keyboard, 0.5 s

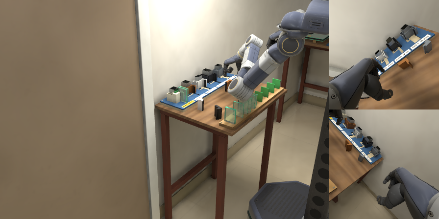R 630 701 2047, 0 100 -1, -90 0 44, 25, tips 15 19 124, 15 75 126, 7 43 74, -10 40 66, -21 39 59. L 337 755 1803, -6 100 -5, 77 1 -64, 38, tips 15 -10 125, 15 -83 125, 7 -43 75, -10 -40 66, -21 -39 60. Base. Camera 880, -2 46 89, 100 3 0

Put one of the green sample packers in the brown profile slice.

L> d86 f8 s59 k2 e1 j1
